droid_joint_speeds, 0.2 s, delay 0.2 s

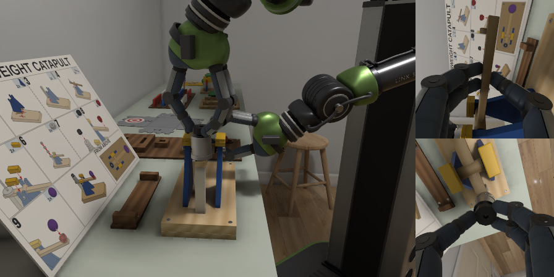R joints -31 30 63 -39 -91 -93, 601 15 937, -1 1 -100, -54 84 2, 17, tips 0 -18 144, 12 17 146, -12 14 145. L joints -32 -6 76 15 -23 -19, 508 -84 879, 76 -64 -4, -3 2 -100, 5, tips 0 12 145, 12 -9 146, -12 -10 147. Torso joints 746. Base. Camera 868 399 1069, -56 -77 -31, -81 59 0

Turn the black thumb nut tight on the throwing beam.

[0.00, -0.01, 0.02, 0.00, -0.01, 0.00, 0.99, 0.000, 0.000, 0.000, 0.000, 0.000, 0.000, 0.000, 0.000, 0.000, -0.01, 0.00, 0.01, -0.01, 0.00, 0.01, 1.00, 0.000, 0.000, 0.000, 0.000, 0.000, 0.000, 0.000, 0.000, 0.000, 0.000, 0.000, 0.000, 0.00]
